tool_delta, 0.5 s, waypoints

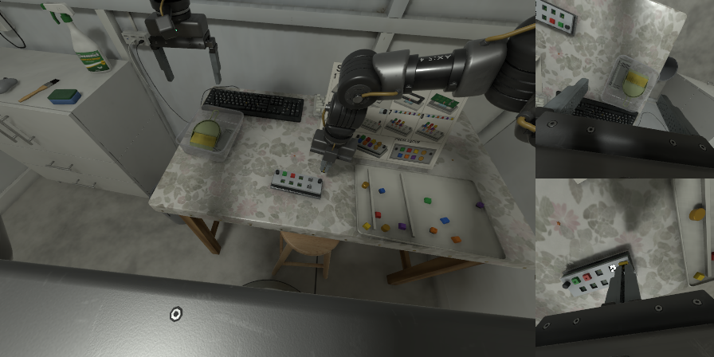R 176 506 383, 0 100 -1, 93 0 -36, 3. L -181 277 487, 0 100 0, -100 0 10, 110. Base. Camera 602, 0 83 56, 100 0 0

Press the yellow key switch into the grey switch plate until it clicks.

R476439528501500488498 L500500500 B500500500
